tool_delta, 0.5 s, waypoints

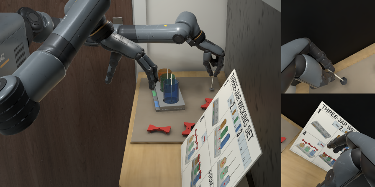R -46 469 1044, 0 100 0, 99 0 -13, 96, tips 17 -13 122, 29 106 123, 6 107 125, -18 107 121. L 248 669 1523, 0 100 0, -100 0 -7, 0, tips 17 -39 123, 24 -53 125, 6 -44 71, -13 -40 64. Base. Camera 753, -2 44 90, 100 4 0

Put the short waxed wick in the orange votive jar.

R500499500 L426652432507501434500t501498500i500503499m500500501r500500500 B500500500
